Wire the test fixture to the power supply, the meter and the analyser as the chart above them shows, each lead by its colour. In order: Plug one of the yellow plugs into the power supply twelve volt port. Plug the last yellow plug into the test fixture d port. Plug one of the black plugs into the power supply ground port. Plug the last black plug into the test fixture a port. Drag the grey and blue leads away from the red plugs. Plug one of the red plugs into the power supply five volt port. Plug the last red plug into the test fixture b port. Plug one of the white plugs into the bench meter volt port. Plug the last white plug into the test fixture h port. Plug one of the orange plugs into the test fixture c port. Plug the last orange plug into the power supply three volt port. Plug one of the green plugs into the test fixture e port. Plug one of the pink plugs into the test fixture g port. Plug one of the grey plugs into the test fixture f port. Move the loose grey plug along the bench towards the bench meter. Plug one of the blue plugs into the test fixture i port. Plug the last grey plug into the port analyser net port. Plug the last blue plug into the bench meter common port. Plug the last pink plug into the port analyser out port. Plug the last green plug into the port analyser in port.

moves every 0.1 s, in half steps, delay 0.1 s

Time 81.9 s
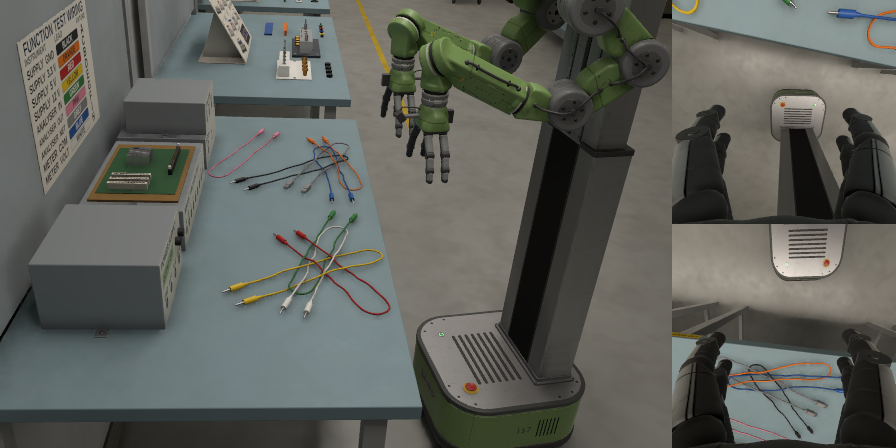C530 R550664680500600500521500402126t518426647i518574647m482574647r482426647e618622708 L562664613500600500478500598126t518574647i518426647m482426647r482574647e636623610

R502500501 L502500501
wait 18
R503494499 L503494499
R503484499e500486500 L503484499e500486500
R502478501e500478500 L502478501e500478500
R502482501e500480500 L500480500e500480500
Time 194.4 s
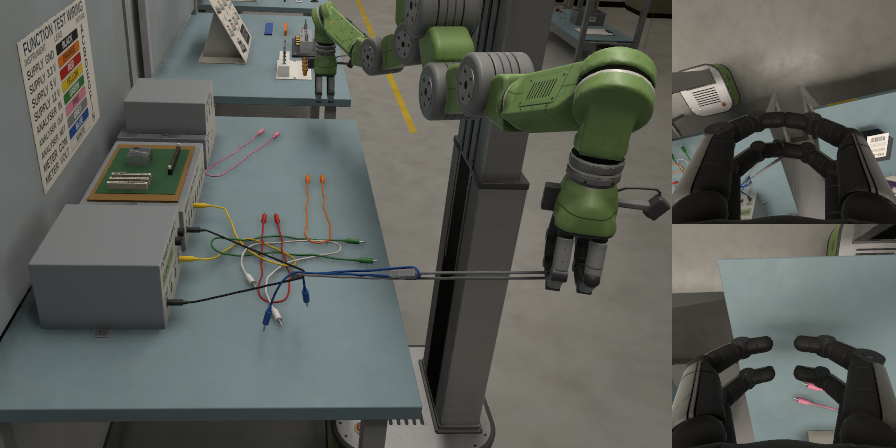C530 R499674747500600500506500400020t518482631i518518630m482518630r482482630e537619680 L579620425500600500480500402000t518504631i518495631m482494630r482504630e565578497

hold
hold
hold
hold
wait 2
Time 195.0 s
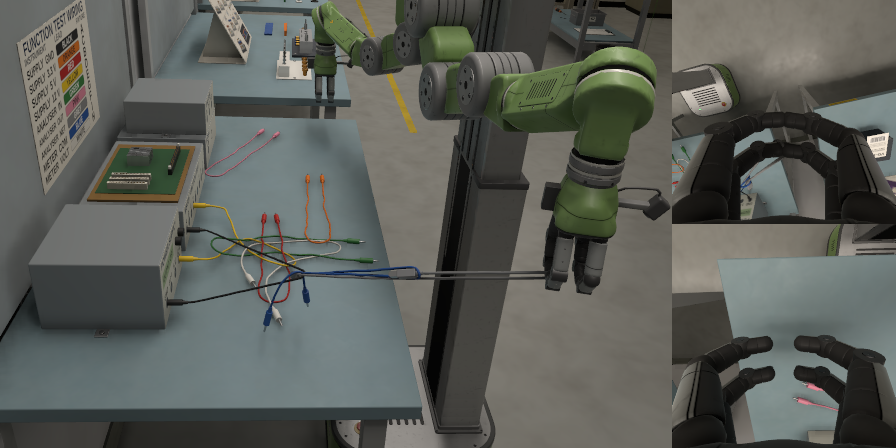C530 R499674747500600500506500400020t518482631i518518630m482518630r482482630e537619680 L579620425500600500480500402000t518504631i518495631m482494630r482504630e565578497

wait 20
L496500507500500500500
L479508520500502500500
L463516532501504503500
L452524539501504503500
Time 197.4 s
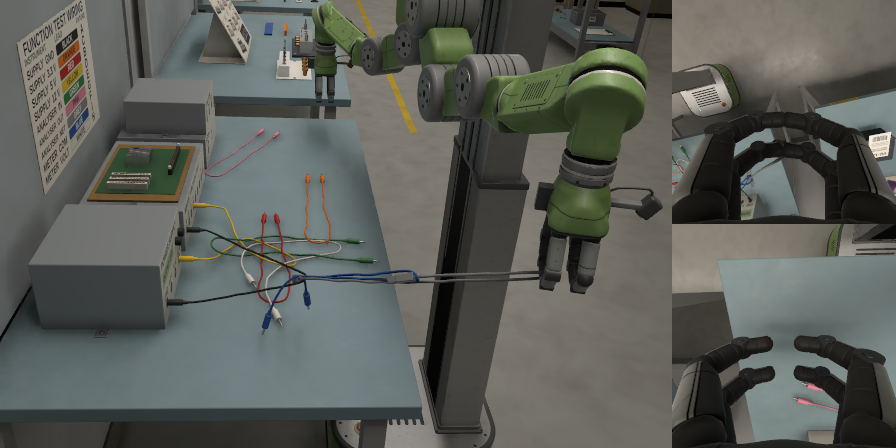C530 R499674747500600500507500400020t518482631i518518630m482518630r482482630e537619680 L576621427501600500479500402000t518504631i518495631m482495630r482504630e563581501

L444528542502504501500
L440528544502504501500
L440526544502504501500m500529474
L443528543502504501500
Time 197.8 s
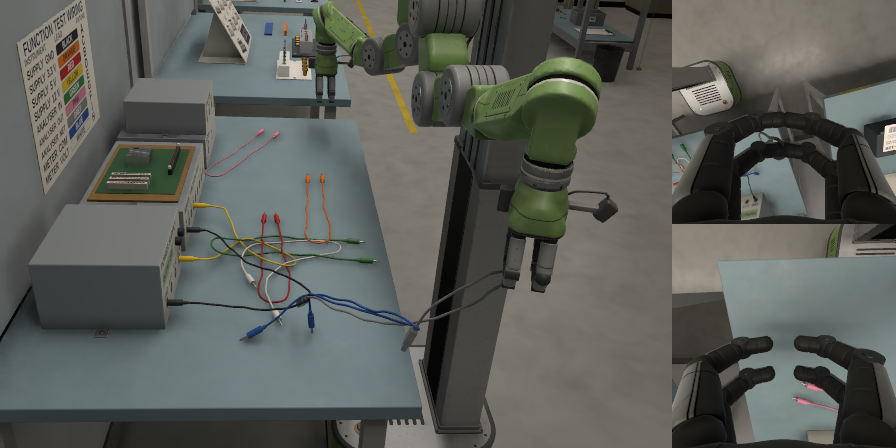C530 R500674747500600500507500400020t518482631i518518630m482518630r482482630e537619680 L566626434500600500476500403000t518504631i518495631m482495630r482504629e558587507

L444528542502506501500
L447528541
L445530540500504500500
L444530537
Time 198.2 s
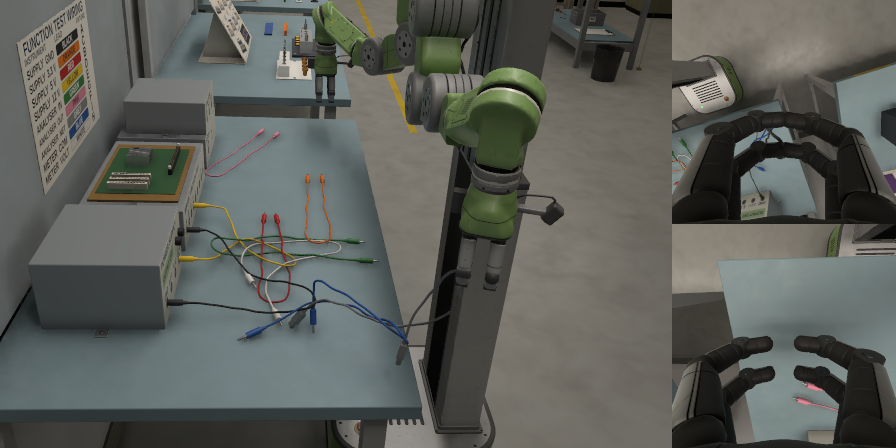C530 R499674747500600500506500400020t518482631i518518630m482518630r482482630e537619680 L553633444500600500473500404000t518504631i518495631m482495630r482504629e552595518

L443534534499502497500
L443534532500500496500
L442536529500500493500
L443536527500500493500
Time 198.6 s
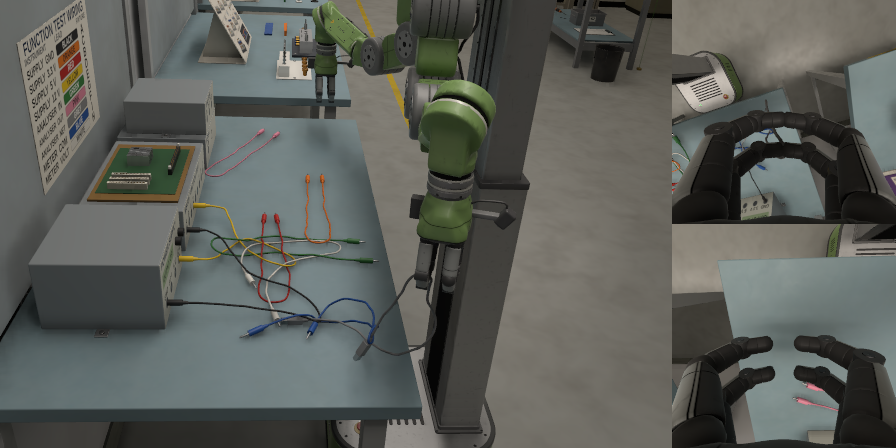C530 R499674747500600500506500400020t518482631i518518630m482518630r482482630e537619680 L542639450502600499472500404000t518504631i518495631m482495630r482504629e548600523

L443538527499500495500
Re500502500 L444538526499500495500e480522523
L443540523499500495500
L443540518498498492500
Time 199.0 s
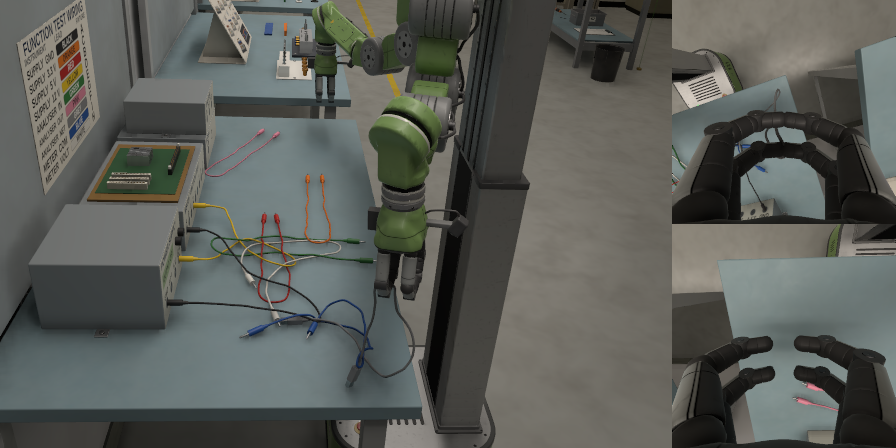C530 R499674747500600500506500400020t518482631i518518630m482518630r482482630e537619680 L529648456508600498472501404000t518504631i518495631m482495630r482504629e542607529

L447544511496498491500
L447546504496496491500
L447548500497494489500
L447548500497494489500
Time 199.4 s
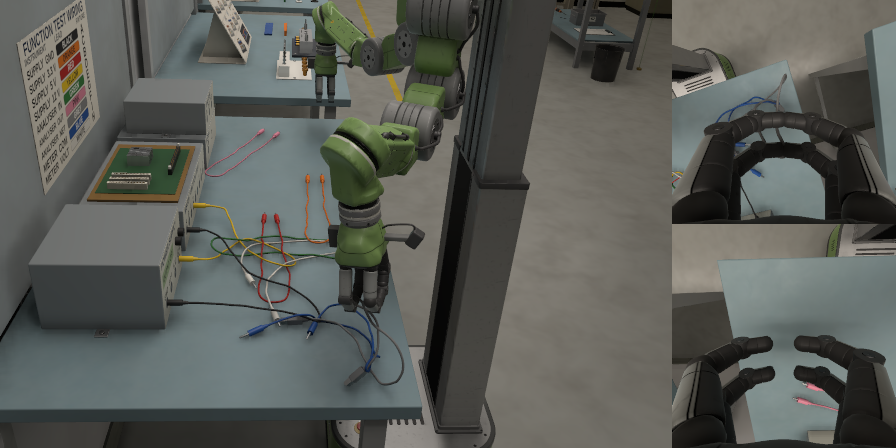C530 R499674747500600500506500400020t518482631i518518630m482518630r482482630e537619680 L517657458515599496474500403000t518504631i518495631m482495630r482504629e536613529

L450550499497496489500
L450550499497496489500
L448550498497494489500
L448548498496494491500
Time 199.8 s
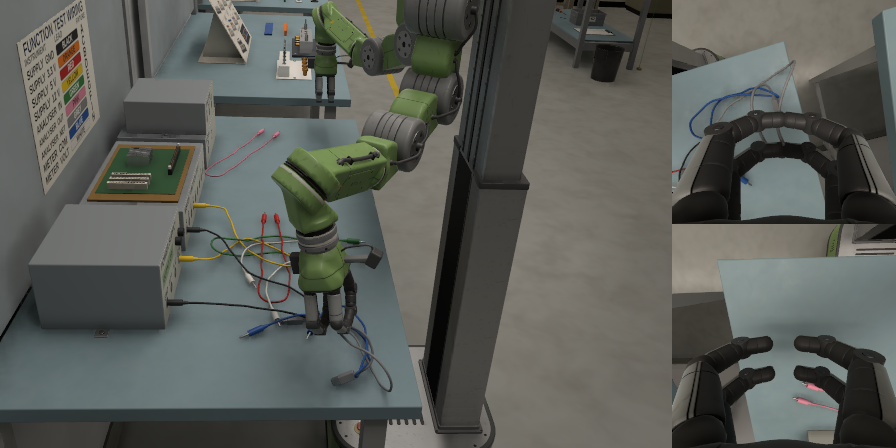C530 R499674747500600500506500400020t518482631i518518630m482518630r482482630e537619680 L507668457525597496478501403000t518504631i518495631m482495630r482504629e529616525

L450550499497494494500
L452552500497494498500
L452552500499492502500
L452552500499492502500
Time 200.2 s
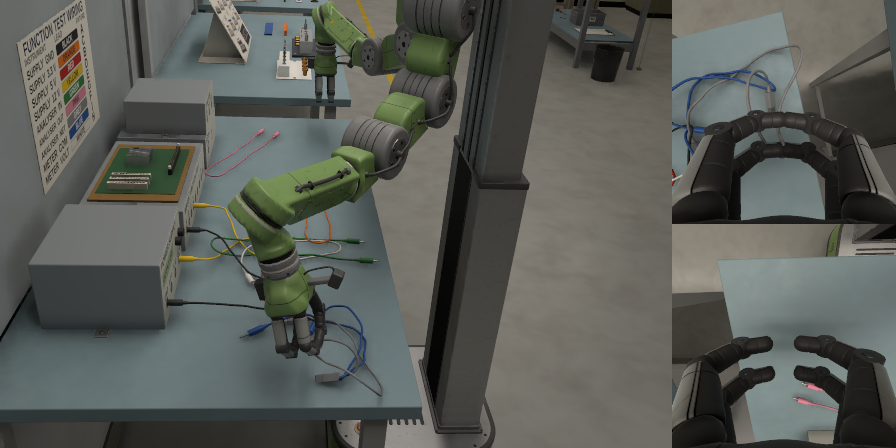C530 R499674747500600500506500400020t518482631i518518630m482518630r482482630e537619680 L496679457529595495483501402000t518504631i518495631m482495630r482504629e521618522

L454552499499494502500
L457554498499494502500
L466552499499494502500
L478544499
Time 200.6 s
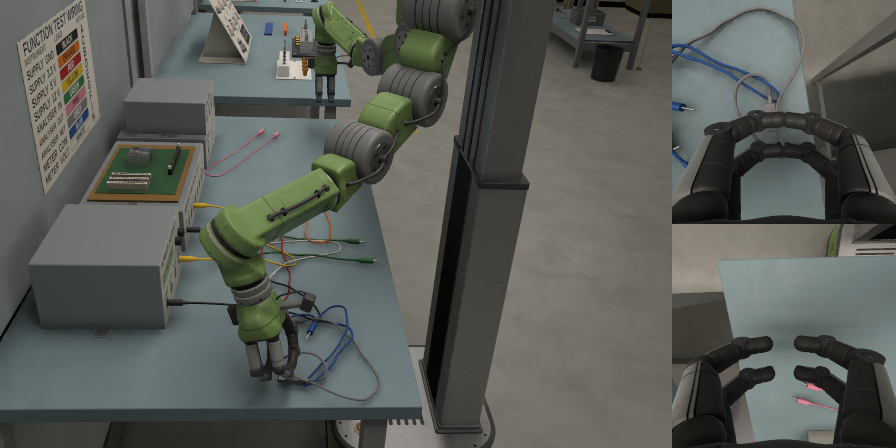C530 R499674747500600500506500400020t518482631i518518630m482518630r482482630e537619680 L486691456530595497488501401000t518504631i518495631m482495630r482504629e514617517

L491526499
L499508502
hold
hold
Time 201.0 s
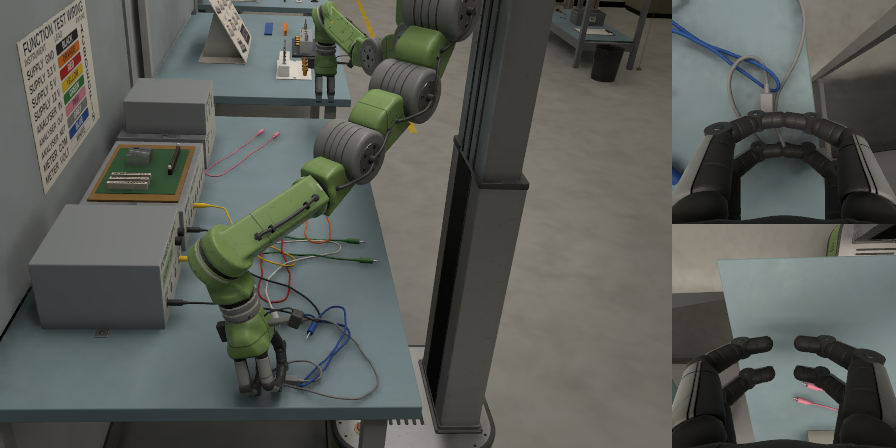C530 R499674747500600500506500400020t518482631i518518630m482518630r482482630e537619680 L484696456529596497489501401000t518504631i518495631m482495630r482504629e513617516

hold
hold
hold
hold
hold
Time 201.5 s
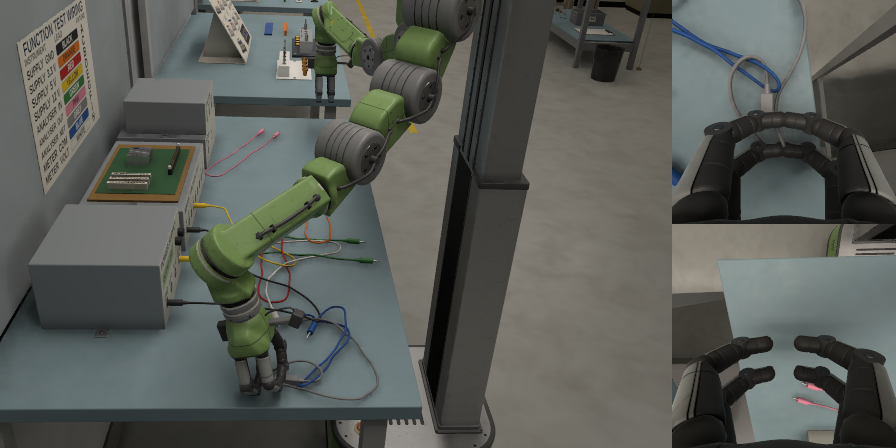C530 R499674747500600500506500400020t518482631i518518630m482518630r482482630e537619680 L484695456529596497489500401000t518504631i518495631m482495630r482504629e513617516

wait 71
Lt500481483i500529474m500528476r500473477
Lt500491490i500517485m500516487r500485487
Lt500506498i500498497m500498498r500503498
Lt500513501i500487500m500488501r500513501
Lt500512501m500486501r500515502
